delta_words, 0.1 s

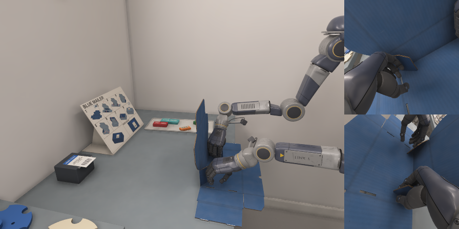R 213 572 937, -2 100 0, -48 -1 -88, 0, tips 11 35 125, 20 47 124, 4 48 123, -12 47 121, -23 47 108. L 167 554 740, -16 97 18, 94 21 -26, 28, tips 15 -29 124, 20 -80 125, 4 -64 125, -12 -64 122, -28 -67 109. Base. Camera 1388, -1 35 94, 100 3 0

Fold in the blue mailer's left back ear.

R right 4 down 16 near 2 tipright 2t509539480i499483491m500497498r500499499l496501500 L left 18 down 3 away 29 tipaway 3 cw 1 tipleft 10 close 12t501486496i500509499m500503499r500497500l500498500 B500500500
